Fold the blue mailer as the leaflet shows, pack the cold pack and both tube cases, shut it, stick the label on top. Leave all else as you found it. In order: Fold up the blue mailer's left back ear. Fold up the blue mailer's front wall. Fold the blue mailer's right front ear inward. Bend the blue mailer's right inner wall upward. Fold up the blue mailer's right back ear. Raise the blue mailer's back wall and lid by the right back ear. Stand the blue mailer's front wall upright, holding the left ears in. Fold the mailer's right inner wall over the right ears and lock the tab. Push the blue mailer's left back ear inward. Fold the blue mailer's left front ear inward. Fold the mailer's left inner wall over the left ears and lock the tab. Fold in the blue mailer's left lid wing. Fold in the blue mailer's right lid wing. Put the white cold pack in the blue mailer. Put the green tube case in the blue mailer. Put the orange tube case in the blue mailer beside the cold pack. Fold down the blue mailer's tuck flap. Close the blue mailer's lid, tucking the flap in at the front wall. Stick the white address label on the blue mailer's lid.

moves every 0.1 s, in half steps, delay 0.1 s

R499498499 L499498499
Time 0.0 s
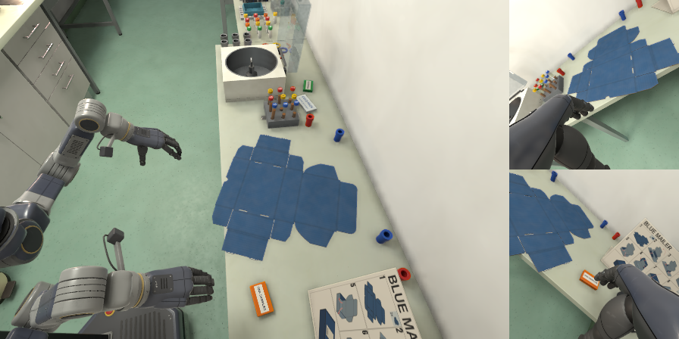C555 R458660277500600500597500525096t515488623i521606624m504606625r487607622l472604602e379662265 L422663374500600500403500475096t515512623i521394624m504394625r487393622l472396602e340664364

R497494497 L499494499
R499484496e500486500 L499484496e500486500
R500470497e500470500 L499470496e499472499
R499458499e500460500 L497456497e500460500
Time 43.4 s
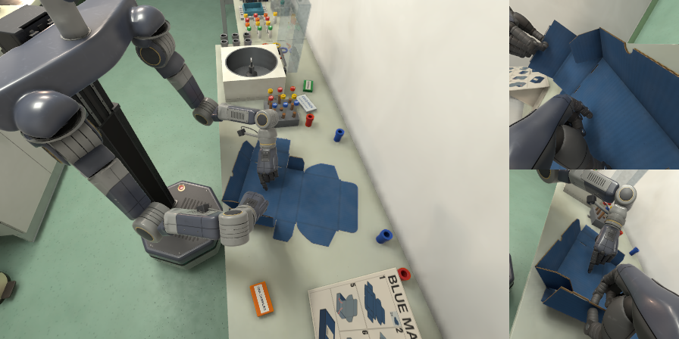C555 R497680336503600507533493594000t516533608i520547606m507545562r490542556l478542551e428670322 L513705383523597495521500598054t511499625i513405626m506456573r490460565l478460559e449678448

hold
hold
R500512479t502512492i503486488r500501500
R494522457t501505498i501494496
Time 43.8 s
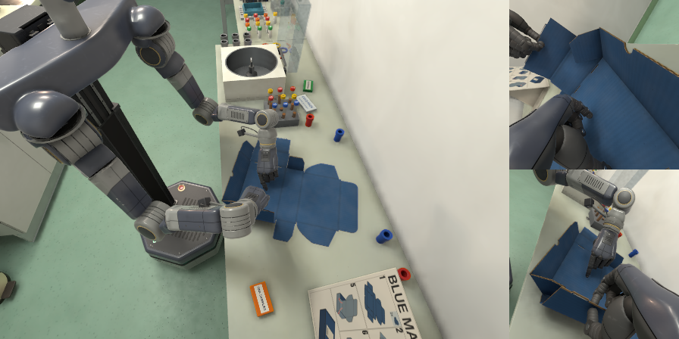C555 R497679337503600507533493594000t516533608i520547606m507546562r490542556l478542551e428670322 L513705383523597495521500598054t511499625i513405626m506456573r490460565l478460559e449678448

R495516459501506499500t500499500i500501500r500499500
R499504469504512499500t500498500i500502501r500499500
R500488473506520497500t500497499i499503501
R500476476509528498500t500496500i499504501
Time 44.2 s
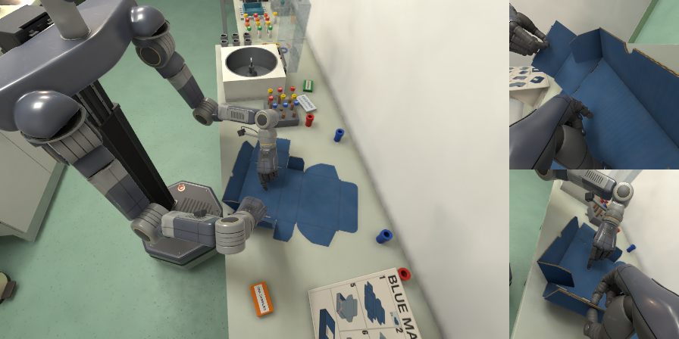C555 R496682329504600508537491592000t516531609i520548607m507546562r490542556l478542551e426670321 L513705383523597495521500598054t511499625i513405626m506456573r490460565l478460559e449678448

R500472479510530496500t500491499i498516501m500499505r500498502l500499501
R501476480509526495500t499486501i497522501m500499504r500499506l501498505
R502486490506516497500i497522500m500499507r500499505l500498504
Rt499493499m500500506l501498506
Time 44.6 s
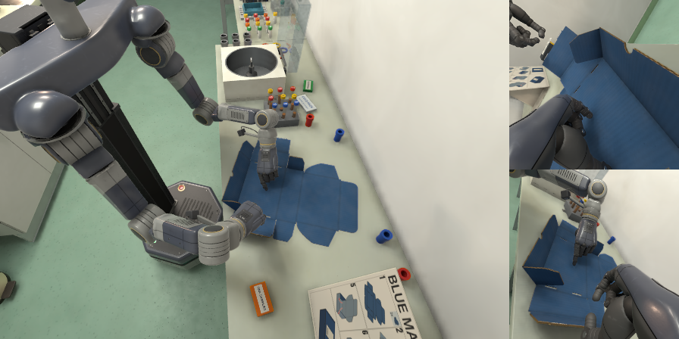C555 R496675324510598514556482581021t516519609i517566608m507544566r490540560l478540554e423672321 L513705383523597495521500598054t511499625i513405626m506456573r490460565l478460559e449678448

Rt500500498m500500506r500500502
R503502500i500502500m500499504r500500502l501499504
R503502500r500500502
Rr500500502
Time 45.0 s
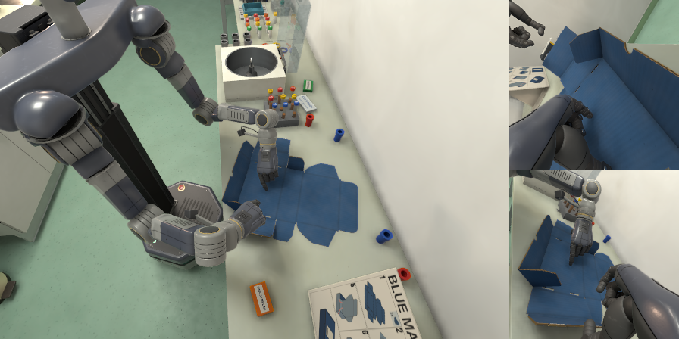C555 R496675324510598515557482580028t516517607i516576608m507544573r490540563l479539558e423672321 L513705383523597495521500598054t511499625i513405626m506456573r490460565l478460559e449678448

R527502500499506501500m500500501r500500502
R568504498496516504500r500500502
R598504496493522507500
R607504493493524507500
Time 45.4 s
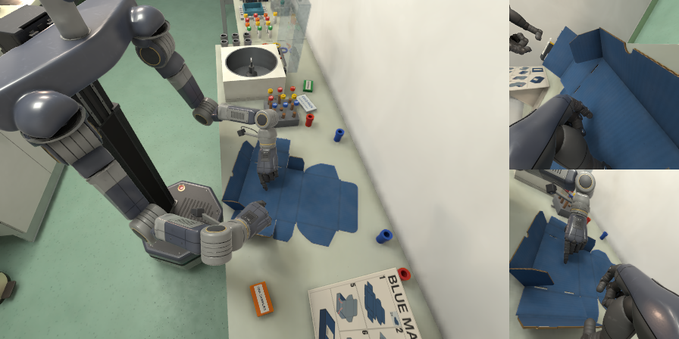C555 R505676323509599512563485576027t516517607i516576608m507543574r490540565l479539559e429668320 L513705383523597495521500598054t511499625i513405626m506456573r490460565l478460559e449678448

R602508494493524504500
R595512496493522504500
R574528496494518503500
R544554498496510501500
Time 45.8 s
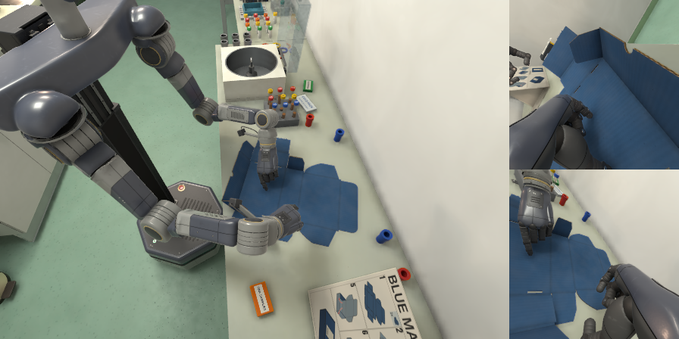C555 R526678322506600506576492565027t516517607i516576608m507543574r490540566l479539559e440660320 L513705383523597495521500598054t511499625i513405626m506456573r490460565l478460559e449678448

R518576502497506500500
R504586504
R498588504500500500500
R497590503
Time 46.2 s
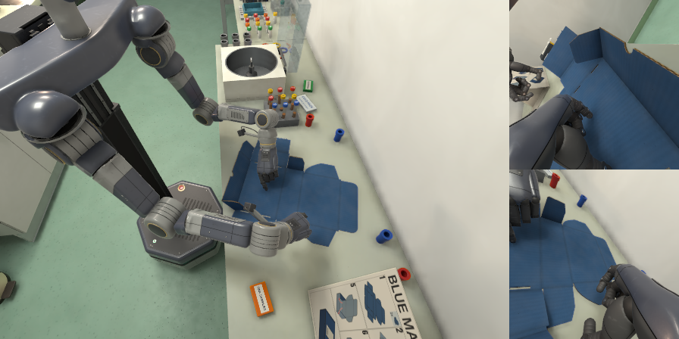C555 R529694322505600504578493562027t516517607i516576608m507543574r490540566l479539559e437663322 L513705383522597495521500598054t511499625i513405626m506456573r490460565l478460559e449678448

R500576503
R500548503
R501530501
R501524501
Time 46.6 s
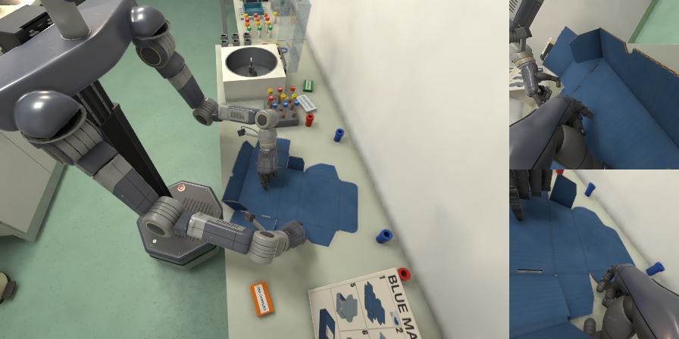C555 R528708322505600505578493562027t516517607i516576608m507543574r490540566l479539559e435665324 L513705383522597495521500598054t511499625i513405626m506456573r490460565l478460559e449678448

R503520506
R504512510
R503512516
R506512519t501500500i500501500
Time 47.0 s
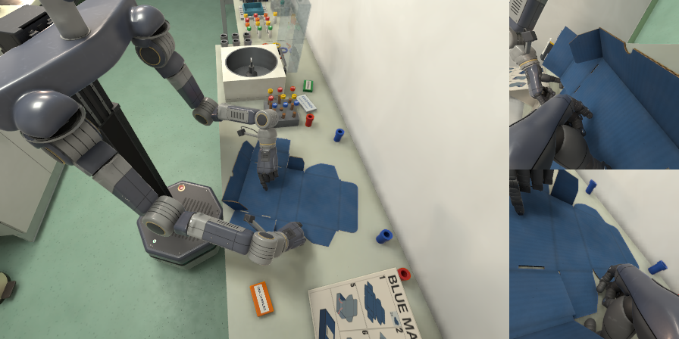C555 R529710323506600504578493562027t515517607i516575608m507543574r490540566l479539559e435666324 L513705383523597495521500598054t511499625i513405626m506456573r490460565l478460559e449678448

R505508517501500499500
R502502511504500496500
R501494510507500493500t503501499
R502486511510500491500t504502499
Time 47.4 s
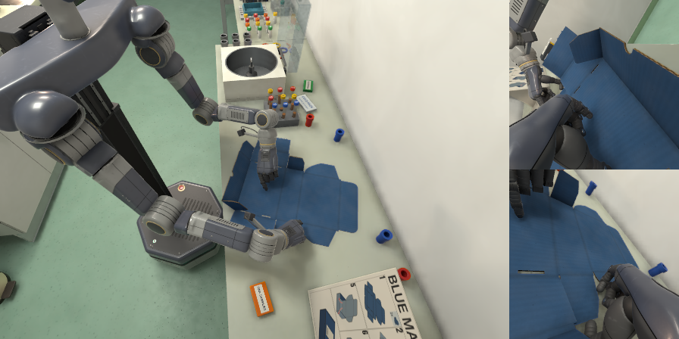C555 R529709324508600506578490562029t513516607i516576608m507543574r490540566l479539559e434667325 L513705383523597495521500598054t511500625i513406626m506456573r490460565l478460559e449678448

R502476511514500485500t505502499e483512496
R502472514514500482500
R503470519515500481500t506503498
R504466523518500481500
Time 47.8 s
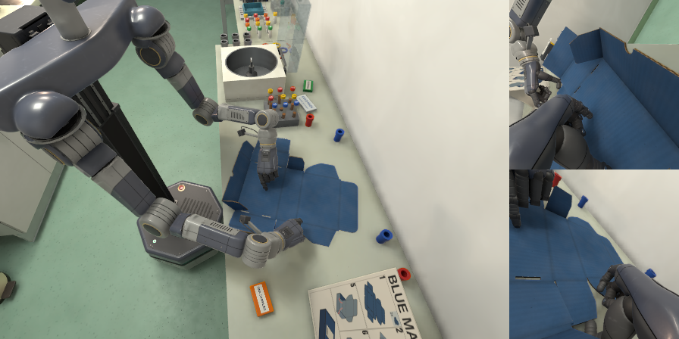C555 R530704325519597514576476560029t513516607i516576608m507543574r490540566l479539559e431670325 L513705383522597495521500598054t512500625i513406626m506456573r490460565l478460559e449678448

R504466529517500483500t507503498
R505468536515498484500
R509474543512498487500t506501499
R511480552507500493500
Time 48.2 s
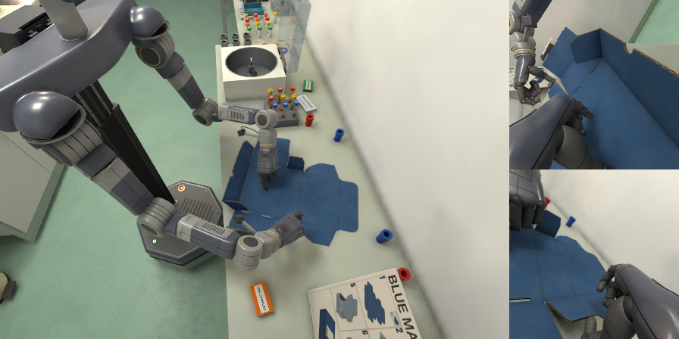C555 R530696328531592524572461557025t516520605i516576608m507543574r490540566l479539559e429671327 L513705383523597495521500598054t512500625i512406626m506456573r490460565l478460559e449678448

R514492557501500501500t504498501
R514508560494500511500t503496501
R515522562485500519500t502495502
R516530560482500524500t500494501
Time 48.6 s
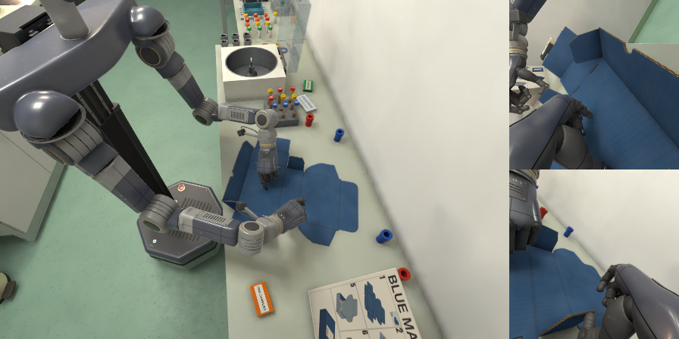C555 R533693340529593523573463558025t520520606i516576608m507543574r490540566l479539559e430671330 L513705383523597495521500598054t511500625i512405626m506456573r490460565l478460559e449678448

R519526558482500522500t499497501
R518536556483500520500t498498500
R516544550486500518500t497499500
R513548542488500513500t497500500
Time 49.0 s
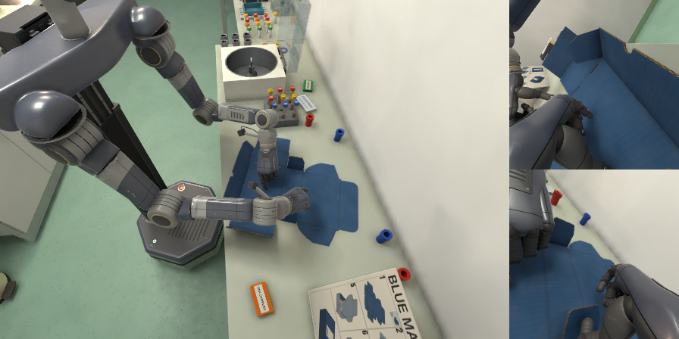C555 R536700352513599510577484562029t519516607i516576608m507543574r490540566l479539559e437667333 L513705383523597495521500598054t511500625i512405626m506456573r490460565l478460559e449678448

R508540527492502509500
R505518512496502504500t498500500
R499492493501500499500
R494466476506500492500t499501499
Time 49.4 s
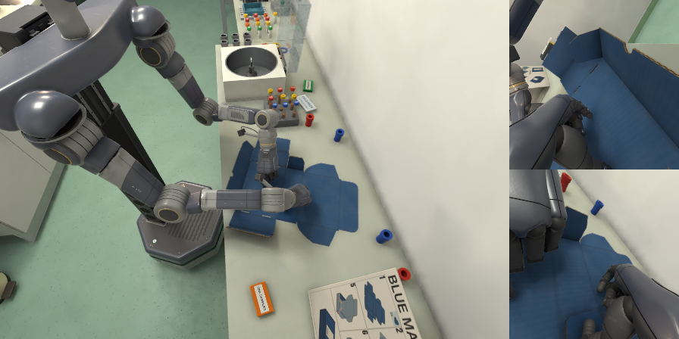C555 R537706357507600505578491562029t516516607i516576608m507543574r490540566l479539559e439667335 L513705383523597495521500598054t511500625i512405626m506456573r490460565l478460559e449678448

R492456461508500491500
R490460453
R490472453501498499500
R494484463499496501500t501500500
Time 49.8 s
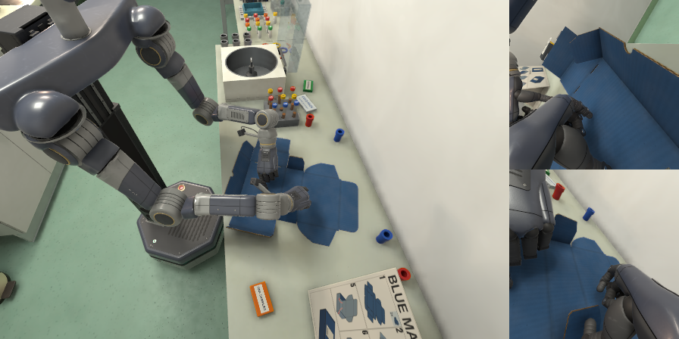C555 R535697348512599509577485561027t515518606i516576608m507543574r490540566l479539559e436667331 L513705383523597495521500598054t511500625i512406626m506456573r490460565l478460559e449678448

R496496471496490504500
R498500477494482505500
R500502482494474505500
R501506486494470505500
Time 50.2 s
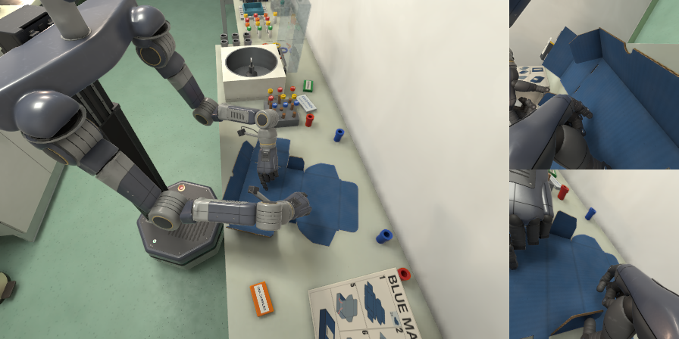C555 R533696342509599507571488570027t516517606i516576608m507543574r490540566l479539559e440663327 L513705383523597495521500598054t512500625i512406626m506456573r490460565l478460559e449678448

R502506487494470505500
R501506489494470505500
R500506492494472505500
R500504492496474504500
